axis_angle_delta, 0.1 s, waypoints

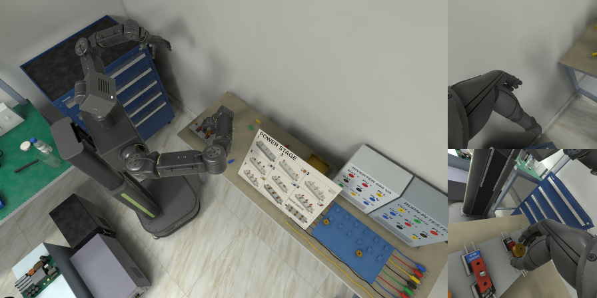R 445 -98 70, 0 0 -100, -66 75 0, 34, tips 13 16 105, 18 63 106, 3 63 105, -11 64 103, -23 65 92. L 449 331 312, 0 0 -100, -100 0 0, 81, tips 13 10 103, 18 -89 104, 3 -90 105, -11 -90 102, -24 -88 86. Base. Camera 174 -779 1211, 21 42 -88, 83 -56 -7

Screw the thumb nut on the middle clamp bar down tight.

right position: 0.1 0.1 0.0; rotation: 0.00 0.00 1.00 25.5; gripper: 2.1; thumb: 0.0 0.8 0.0; index: 0.0 -0.9 0.0; middle: 0.0 -0.8 0.0; ring: 0.0 -0.9 -0.1; little: 0.0 -0.9 0.0
left position: -0.1 0.1 0.0; rotation: -0.20 -0.96 -0.18 0.1
base: 0.0 0.0 0.0
